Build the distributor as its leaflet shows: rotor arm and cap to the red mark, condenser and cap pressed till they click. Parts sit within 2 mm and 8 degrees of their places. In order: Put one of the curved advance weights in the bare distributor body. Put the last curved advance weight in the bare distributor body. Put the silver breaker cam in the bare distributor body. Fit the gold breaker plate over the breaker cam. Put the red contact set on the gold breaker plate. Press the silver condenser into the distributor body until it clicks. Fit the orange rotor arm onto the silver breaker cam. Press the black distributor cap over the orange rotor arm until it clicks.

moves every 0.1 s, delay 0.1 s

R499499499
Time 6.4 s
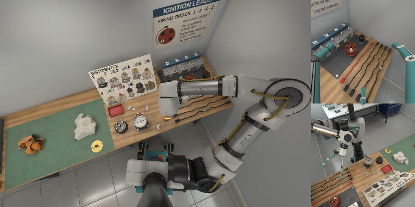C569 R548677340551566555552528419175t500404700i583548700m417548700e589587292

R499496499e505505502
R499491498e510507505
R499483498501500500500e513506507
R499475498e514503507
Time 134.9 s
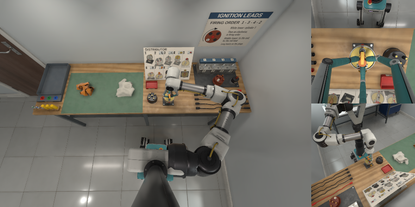C569 R525745365501600498413502549022t500481699i514508699m485508700e603669320

Rt500497500i503501500m498501500
Rt500499500i502501500
Ri503502500m497502500
hold
R499497499t500499501m498502500
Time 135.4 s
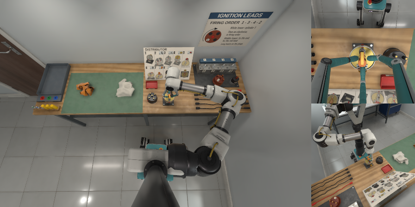C569 R525745365501600498413502549029t500479699i518510699m482510700e603669320

R499491499i501501500
R498484499501498500500t500496501i503502501m497502500
R491478499504492499500t500492500i508505500m493504500
R482476498507483497500t500487500i512507500m488507500
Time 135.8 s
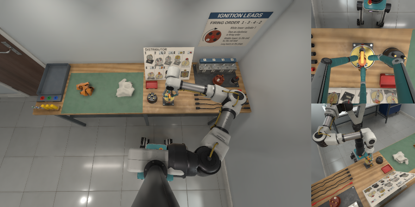C569 R524742365501600499412501547038t500474700i522513700m478513700e603667321

R472482498511471494500t500484500i514508500m486508500
R465491497515460491500t500483500i515509500m485509500e478492516
R462501497517453487500t500483500i515509500m485509500e475495517
R462505497518450484500t500484500i515509500m485509500e471495518
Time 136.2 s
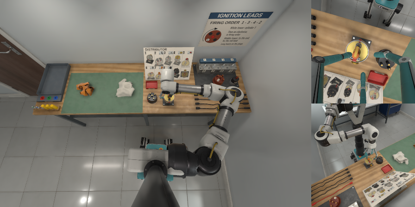C569 R516738366507599515401505511082t500452700i541524700m459524700e597664326

R463509497517450481500t500487500i512507500m488507500
R465511497516451478500
R466513497515452475500
R466514497515453472500
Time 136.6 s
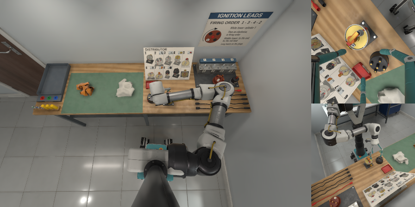C569 R505741367514591538413530462108t500439700i552530700m448530700e585663332

R466516498514455470500
R466518498513457468500e441491518
R469519499511463469500e440492515
R471519500510469472500e443494511
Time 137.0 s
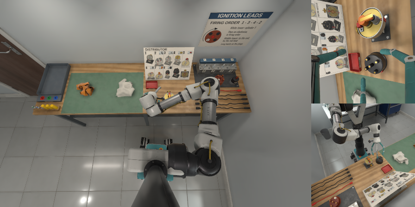C569 R495746368519578559454560435108t500439700i552530700m448530700e567661338

R477518502507479480500
R483516503504487487500
R490511502
hold
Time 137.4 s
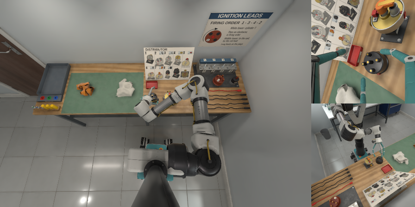C569 R490751369521571567479571432108t500439700i552530700m448530700e555662340

hold
hold
hold
R499504501
R500509504
